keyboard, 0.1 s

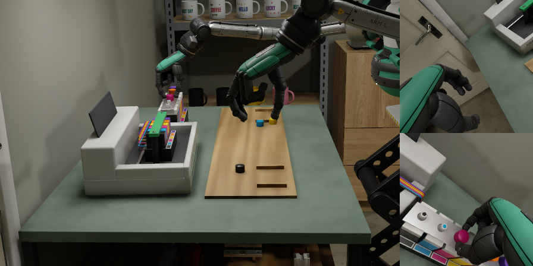R -111 397 1725, 1 100 -1, -100 1 6, 13, tips 15 27 124, 15 65 126, 7 45 62, -10 43 56, -22 42 51. L 99 281 1031, 0 100 0, 100 0 -9, 43, tips 15 -18 125, 24 -76 125, 6 -76 125, -10 -40 66, -21 -39 59. Base. Camera 528, -1 29 96, 100 4 0

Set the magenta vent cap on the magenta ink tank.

R> d2 r6 z5 index 0 1 0 L> x1
